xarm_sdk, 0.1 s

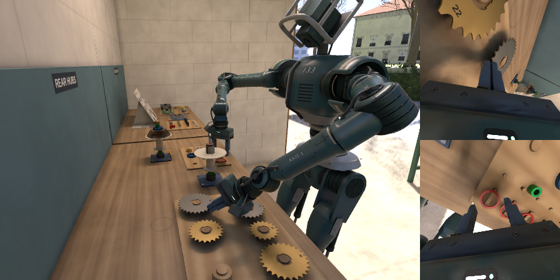R 384 -181 49, 1 0 -100, 71 -71 0, 55. L 527 225 30, 55 -54 -64, 45 -45 77, 2. Base. Camera 682 866 453, -22 -93 -30, -97 24 -2
right.set_servo_cartesian([383.9, -181.1, 49.1, 179.8, -0.4, 45.1])
right.set_gripper_position(424)
left.set_servo_cartesian([527.5, 225.3, 30.3, 129.5, -0.4, 45.3])
left.set_gripper_position(17)
base.move(0.0, 0.0, 0.0)

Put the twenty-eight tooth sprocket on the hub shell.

right.set_servo_cartesian([384.2, -181.3, 48.9, 179.9, -0.4, 45.1])
left.set_servo_cartesian([529.0, 223.8, 29.8, 129.5, -0.3, 45.3])
left.set_gripper_position(5)
